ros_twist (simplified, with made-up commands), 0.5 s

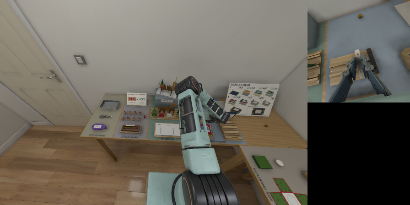R 586 -268 53, 64 0 -76, -1 -100 -1, 15. Base. Camera 2 139 780, 71 3 -71, 5 -100 0

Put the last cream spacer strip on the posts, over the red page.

twist: {linear: {x: -0.141, y: 0.074, z: 0.101}, angular: {x: 0.00, y: 0.00, z: 0.00}}
gripper: {position: 0.009}
cmd_vel: {linear: {x: 0.000, y: 0.000}, angular: {z: 0.000}}
